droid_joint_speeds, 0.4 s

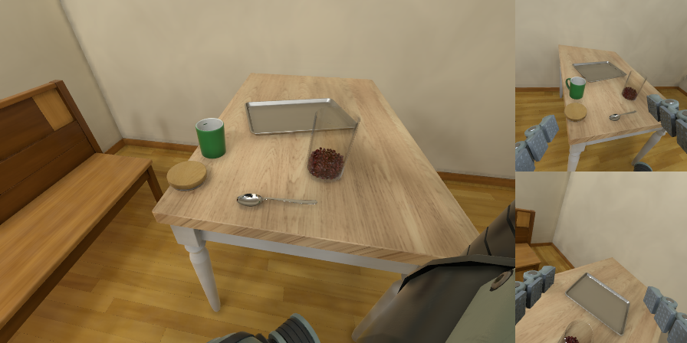R joints 88 105 -12 136 -86 88 32, 343 -389 472, 95 -18 -27, -12 -97 23, 116. L joints 44 50 -6 134 -79 70 26, 434 77 313, 35 -88 -32, -78 -46 42, 116. Torso joints 235. Camera 138 -48 385, 63 -43 -64, -57 -82 0

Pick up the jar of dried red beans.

[0.00, 0.00, 0.00, 0.00, 0.00, 0.00, 0.00, 0.00, 0.10, -0.34, -0.61, 0.13, -0.66, -0.21, 0.07, 0.00, 0.000]
